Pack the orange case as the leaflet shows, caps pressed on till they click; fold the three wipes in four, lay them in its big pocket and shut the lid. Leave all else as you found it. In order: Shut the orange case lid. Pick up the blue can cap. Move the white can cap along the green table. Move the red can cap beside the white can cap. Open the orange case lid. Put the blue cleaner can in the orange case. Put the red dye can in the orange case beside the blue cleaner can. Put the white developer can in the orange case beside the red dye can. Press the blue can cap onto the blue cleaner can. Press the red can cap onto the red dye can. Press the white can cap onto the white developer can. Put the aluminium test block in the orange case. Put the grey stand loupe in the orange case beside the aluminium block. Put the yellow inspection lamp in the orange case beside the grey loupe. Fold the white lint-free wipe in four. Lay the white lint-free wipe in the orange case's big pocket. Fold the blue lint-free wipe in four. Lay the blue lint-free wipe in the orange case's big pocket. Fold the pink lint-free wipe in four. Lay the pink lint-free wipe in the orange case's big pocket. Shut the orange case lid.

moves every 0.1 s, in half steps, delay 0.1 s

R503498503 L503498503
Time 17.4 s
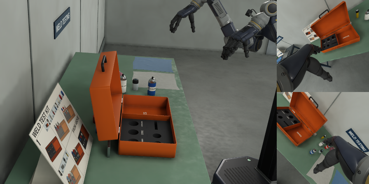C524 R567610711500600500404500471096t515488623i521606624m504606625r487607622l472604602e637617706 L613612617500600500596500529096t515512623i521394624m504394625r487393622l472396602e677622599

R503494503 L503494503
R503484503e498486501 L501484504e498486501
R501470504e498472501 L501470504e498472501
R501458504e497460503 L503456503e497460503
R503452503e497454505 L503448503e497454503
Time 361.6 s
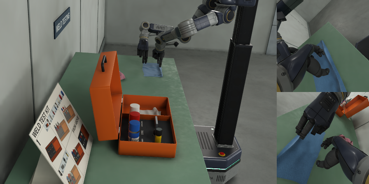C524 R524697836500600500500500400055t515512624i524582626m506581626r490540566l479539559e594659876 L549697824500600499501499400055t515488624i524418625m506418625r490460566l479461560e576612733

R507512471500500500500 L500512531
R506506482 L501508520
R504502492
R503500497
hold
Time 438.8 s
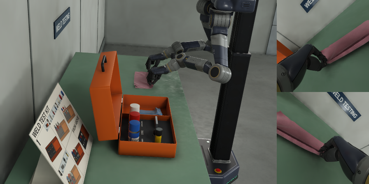C524 R533703805469595499405469500000t514543624i523552626m502549624r490543556l478542551e642666844 L533703748469595500595531501000t515463625i523451625m508451625r490457556l478458551e617657682

hold
hold
hold
Rt503521491i498487495m503493496r500500501 L504498499t503474489i497512495m497509494
Rt502503497i501503499m504506500r500498504l500499501 Lt501492496i501496500m499495499r500501504l500501501
R504498502t500479501i501521500m504524502r501496505l501499504 Lt500515500i502477501m499476501r500502508l501502505
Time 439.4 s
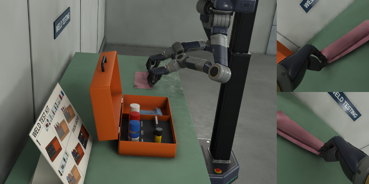C524 R533704805470595500405470500000t515543624i524552626m503550624r490543556l478542551e642666844 L533704748469595500595531500000t515463625i523451625m507451625r490457556l478458551e617656681

Rt499470501i499524500m501525501r500498508l501498505 L503496500t500526500i501472501m500473501r500501506l501502508
R504496499t498467501i499525499m501523501r500499506l501498507 L504496502t500529500i500475499m499477500r500501503
R504496499t500482500m501514500r500501504 L507496502t500516500i499485499m499486500r500500502
R506498501t500494499i499506499r500500502l500499503 Lm500493500r500500502
R506498501 L504496502r500500502
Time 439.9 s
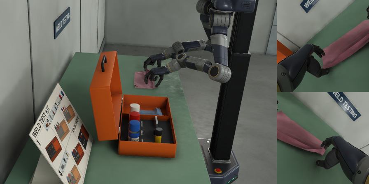C524 R533703805470595500405470500054t515512625i524581625m506580626r490540565l479539559e642666845 L534703747469595500595531500053t515488624i524420626m506420625r490459563l479460559e617656680

R504496499t500501500r500500501 L504496502499500498500t500499500r500500502
hold
R504498499 L506498501
R506498501500500497500 L506498501502500499500
R504496502
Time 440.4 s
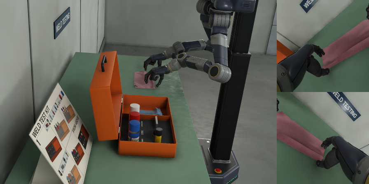C524 R534703805470595500405470500055t515512624i523582625m507582625r490540566l479539559e643666845 L535703748470595500595530500054t515488624i524419626m506418626r490459566l479460559e617656680

R503496500 L503498500
hold
L503498500
R503498500
L503498500
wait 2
R501492502500500497500 L502490499500498497500
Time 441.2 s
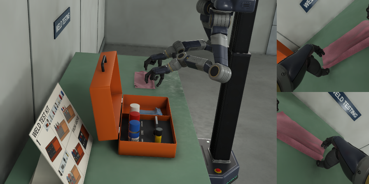C524 R535703805471596500404471500055t515512624i523582625m507582625r490540566l479539559e643666845 L535703748471596500596529500054t515488624i524419626m506418626r490459566l479460559e617656680

R500482503501500494500 L500482500501498494500
R498472501499500493500 L498474501499500493500
R497468503500500490500 L497468500500500490500
R497470503501500489500 L497468500501500489500
R498474501500500490500 L499474498500502490500
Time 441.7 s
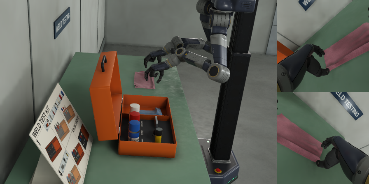C524 R534697805478597500403478500054t515512624i523582625m507582625r490540566l479539559e640667843 L534697747478597500597522501054t515488624i524419626m506418626r490459566l479460559e615656681

R500480500499500493500 L500480500499500493500
R501484502 L500484500499500496500
R501490502500500497500
hold
R501500502
